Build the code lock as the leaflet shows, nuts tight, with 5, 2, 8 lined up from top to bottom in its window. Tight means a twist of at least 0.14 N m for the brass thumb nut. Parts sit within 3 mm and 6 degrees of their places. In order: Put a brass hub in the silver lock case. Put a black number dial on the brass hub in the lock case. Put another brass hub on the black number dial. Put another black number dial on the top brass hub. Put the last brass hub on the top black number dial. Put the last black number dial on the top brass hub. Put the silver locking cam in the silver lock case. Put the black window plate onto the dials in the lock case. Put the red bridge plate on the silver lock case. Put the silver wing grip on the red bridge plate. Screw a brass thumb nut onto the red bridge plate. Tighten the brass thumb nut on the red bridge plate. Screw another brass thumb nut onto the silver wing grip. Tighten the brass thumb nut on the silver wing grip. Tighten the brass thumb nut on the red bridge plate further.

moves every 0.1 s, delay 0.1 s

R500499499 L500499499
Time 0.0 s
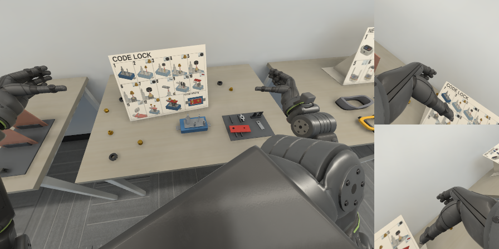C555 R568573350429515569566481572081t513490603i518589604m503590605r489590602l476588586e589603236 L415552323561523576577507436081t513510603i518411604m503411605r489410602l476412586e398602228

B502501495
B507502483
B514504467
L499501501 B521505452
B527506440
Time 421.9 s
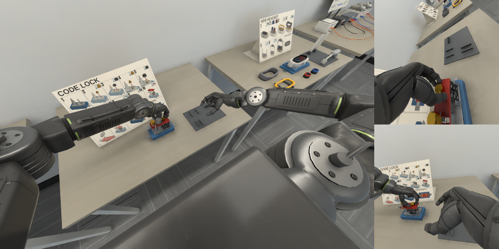C555 R519607347429564472464500593032t512508604i512570605m505537562r492534555l482533550e613554293 L469632352500600500452500412029t515483604i521441605m505441605r492465550l482466545e413563276

Lt498501500m500499500r500500502l500500502
Lt498500500l500500501
Lr500500502l500500501
Ll501501502
Li500499500r500500502
Lt500499500
hold
Lt500498501r500501501
Lt501497500i500502500m500502500
L500499499500496500500t501496500i499501500m500501500
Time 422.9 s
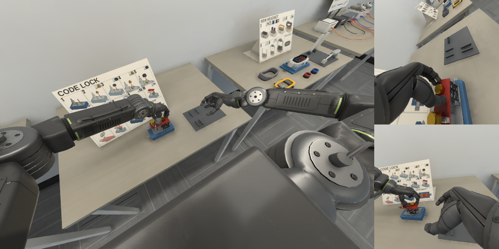C555 R519607347429564472464500593032t512508604i512570605m505537562r492534555l482533550e613554293 L469631352500600500452500412031t512483605i520439605m505440605r492466555l482467550e413563276

L500500499500490500500t502487497i499506499m500506498r500500498l500499499
L500500498500482500500t502480494i499509498m500509497l500500498
L500499498500476500500t502482495i499509498m500509497r500500497l501500498
L500498499501470500500t500504501i501497501m500496502r500500502l500500501
L501498501501467500500t500507502i501494502r500500502
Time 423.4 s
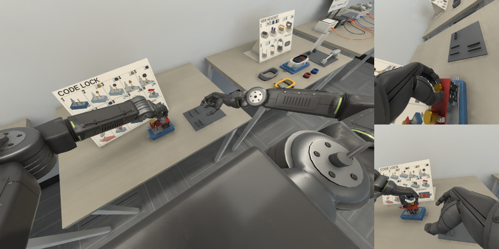C555 R519607347429564472464500593032t512508604i512570605m505537562r492534555l482533550e614554293 L469632352500600499474499403016t512474603i519446604m505445604r492467553l482467548e414565277

L500498501501465500500t501508502i501493502m500494502
L501499500501465500500i500498501m500498501
L500499499501467500500e519507508
L500499498501470500500m500501500e519510507
L500499498500476500500t501500500
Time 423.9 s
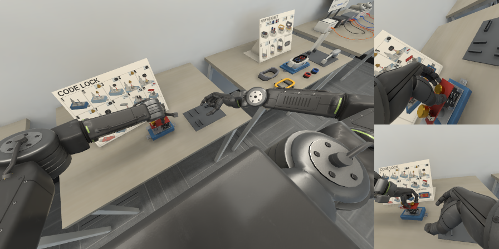C555 R519607347429564472464500593032t512508604i512570605m505537562r492534555l482533550e613554293 L469632352500600500521500402029t513482605i520441606m505441606r492466555l482467550e419568279

L500499498500482500500t500498500e513513502
hold
L500500498500495501500
hold
hold
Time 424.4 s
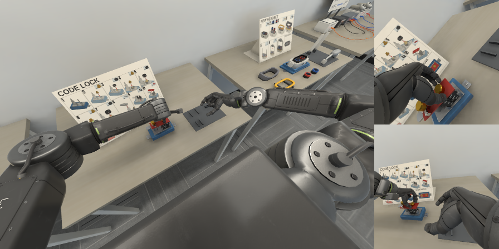C555 R519608347429564472464500593032t512508604i512570605m505537562r492534555l482533550e613554293 L469632352500600500536500407027t513480605i520441606m505441606r492466555l482467550e423572279

hold
Lt500495500i500505500m500503500
Lt500493500i500507500m500506500
Li500507500
Lt500500499i500501499m500506499
Lt500496499i500503499m500501499
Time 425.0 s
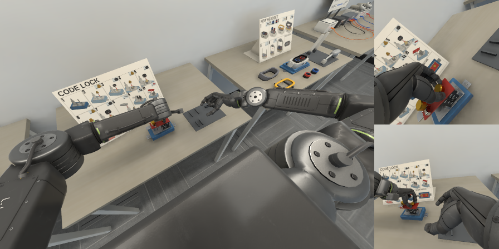C555 R519608347429564472464500593032t512508604i512570605m505537562r492534555l482533550e613554294 L469631352499600500536500407017t513476605i520447606m505446606r492466555l482467550e423572279

Lt501485496i499507498m500506498r500500499l500500499
Lt502475491i498512496m500509496r500500498l500500498
Lt503470487i498514495m499513494l501500498
Lr500500497l501500498
Lt502475490m500512495l501499498
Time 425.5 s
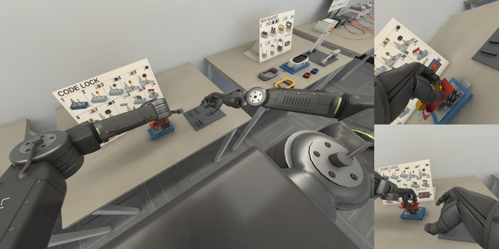C555 R519608347429564472464500593032t512508604i512570605m505537562r492534555l482533550e613554293 L469632352500600500536500407013t513473604i521449605m505447605r492467553l482467548e423572279

Lt502474489m500513494r500500498
Lt503473488r500500498l500500498
Lr500500498l500500498
Lr500500498
hold
L498499500500504500500m501514493r500499498l500499498
L498499500500510500500
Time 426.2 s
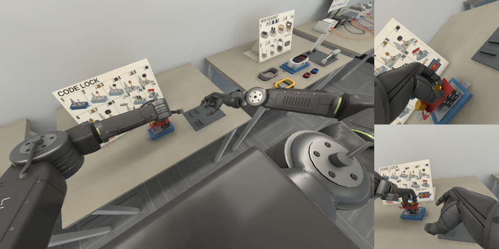C555 R519608347429564472464500593032t512508604i512570605m505537562r492534555l482533550e613554294 L469632352500600500536500407011t513473604i521451605m504447605r492467549l482466545e422572279

L498499499501516500500
L499499499501520500500
L499499499501521500500t500473488m499513494r500499499
L499499499500520500500
L500499499500519500500
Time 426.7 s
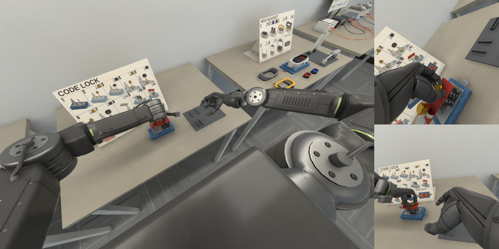C555 R519608347429564472464500593032t512508604i512570605m505537562r492534555l482533550e613554294 L469632352500600500514500401011t517473604i521451605m505448605r492465547l482465543e418571277

L500499499500518500500
L500499499500517500500t496474488i496513495r499499500
L500499499500516499500
L500499499500515499500t493474488e495494499
L500499499500515500500
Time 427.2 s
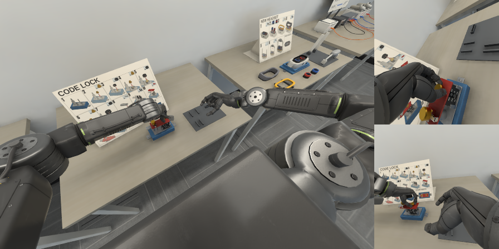C555 R519608347429564472464500593032t512508604i512570605m505537562r492534555l482533550e613554294 L469632352500600500491500400011t518472604i520450605m503449605r491464547l482465543e415570276

L500499499500515500500
L500499499500515500500t492474488i498514494
L500499499500515500500
L500499499500514500500t491474488
L500499499500514500500
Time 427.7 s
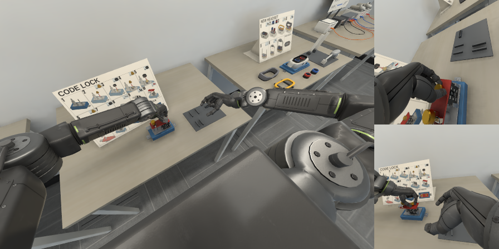C555 R519608347429564472464500593032t512508604i512570605m505537562r492534555l482533550e613555294 L469632352500600500471500404010t518472604i520450605m503449605r491464547l482465543e413568275

L500499499500514499500t489474488
L500499499500515499500
L500499499500515499500
L500499499500513500500t488474487
L500499499500510500500
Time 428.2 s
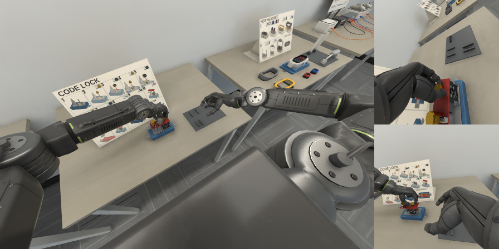C555 R519608347429564472464500593032t512508604i512570605m505537562r492534555l482533550e613555294 L469632352500600500453500412011t518473604i520450605m503449605r491464547l482465543e413567275

L500499499500507500500
hold
hold
hold
hold
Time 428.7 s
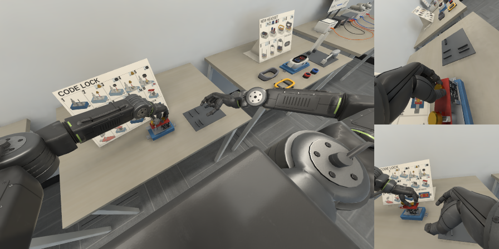C555 R519608347429564472464500593032t512508604i512570605m505537562r492534555l482533550e613555294 L469632352500600500446500416011t518473604i520450605m503449605r491464547l482465543e413567275

Lt493479492i498510497m501509496
Lt496493498i499503499m501503499
Lt500501500i500499500m500499500
Lt500501500m500498500
Lt499502500i500499500m500498500
Lt499502500i500498500m500497500
Lt498505500i500493500m500494500r500501501l500500501
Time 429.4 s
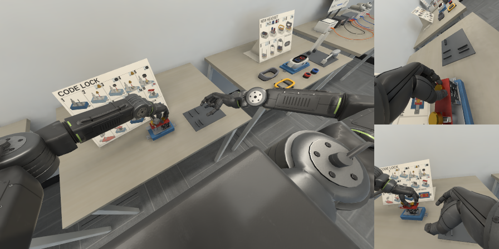C555 R519608347429564472464500593032t512508604i512570605m505537562r492534555l482533550e613554293 L469632352500600500446500416016t519476605i520448605m503446605r491464547l482465543e413567275

Lt495510500i500490500m501490500r500501504l500501503
Lt494510499i500491500m501493500r500501503
Lt495506499r500501506l501501504
Lt497502500m501499500l501501503
Lt499499500r500501504l501501503
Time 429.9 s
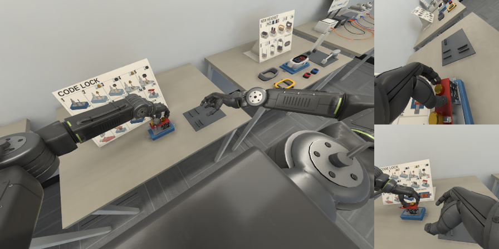C555 R519608347429564472464500593032t512508604i512570605m505537562r492534555l482533550e613554293 L469632352500600500446500416036t513486604i520438605m504438605r491466553l482467548e413567275

Lr500500502
Ll500500502
Ll500500501
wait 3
L500498499
L500490499e499493501
L500480498e497486502
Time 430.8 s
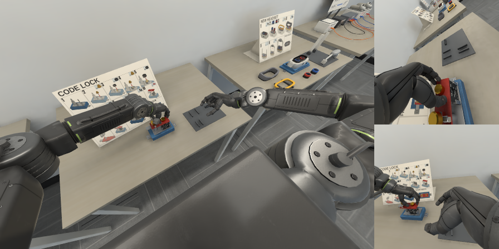C555 R519608347429564472464500593032t512508604i512570605m505537562r492534555l482533550e613554293 L469631352500600500446500416035t512485604i520438605m505437605r491466555l482467550e413567275

L498468494500498499500
L496461488500495496500
L491464475498488491500
L486473462497482485500
L482482452495477482500
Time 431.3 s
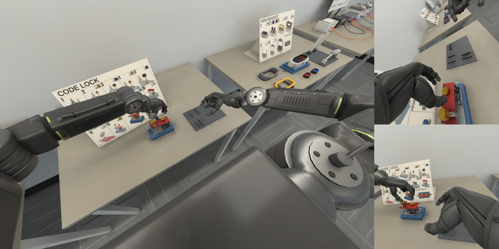C555 R519607347429564472464500593032t512508604i512570605m505537562r492534555l482533550e613554293 L467618346508600499455503411035t512485604i520438605m505437605r491466555l482467550e404560270

L481486448495474480500
L481488446495473479500
L481488446495473479500e463515447
L482489448495474479500e468515446
L483491451495476481500
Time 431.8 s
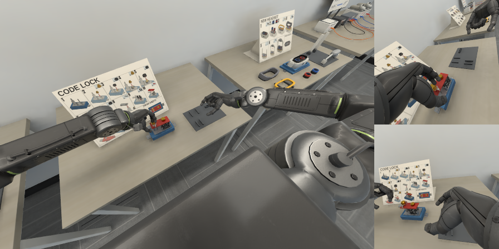C555 R519607347429564472464500593032t512508604i512570605m505537562r492534555l482533550e614555293 L461613325535594502492505400035t512485604i520438605m505437605r491466555l482467550e387565251

L486493459496481484500
L489495468496485488500
L494497480
hold
hold
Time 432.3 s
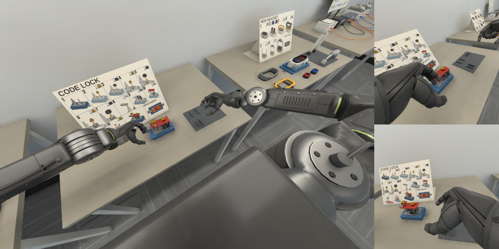C555 R519607348429564472464500593032t512508604i512570605m505537562r492534555l482533550e614555294 L458610314549587506512500401035t512485604i520438605m505437605r491466555l482467550e382569238

L499500498500499499500
hold
hold
L500499498
hold
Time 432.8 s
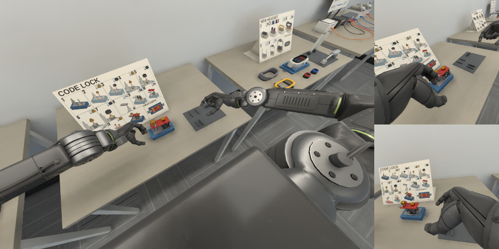C555 R519608347429564472464500593032t512508604i512570605m505537562r492534555l482533550e614555294 L457611314550587507513500401035t512485604i520438605m505437605r491466555l482467550e382569237

hold
hold
hold
hold
hold
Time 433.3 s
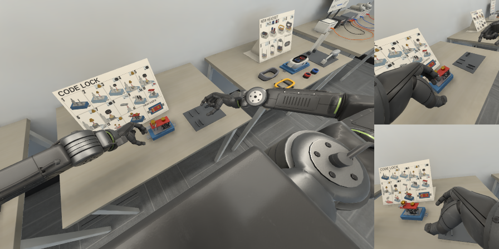C555 R519608347429564472464500593032t512508604i512570605m505537562r492534555l482533550e614555294 L457610314549587507513500401035t512485604i520438605m505437605r491466555l482467550e382569237

hold
hold
hold
hold
hold
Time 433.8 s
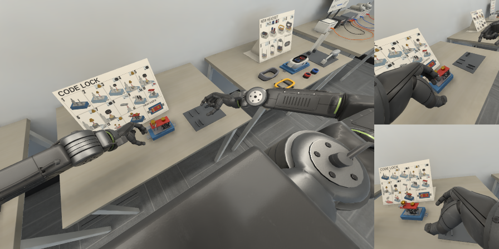C555 R519608347429564472464500593032t512508604i512570605m505537562r492534555l482533550e614555294 L457610314549587507513500401035t512485604i520438605m505437605r491466555l482467550e382569237

done
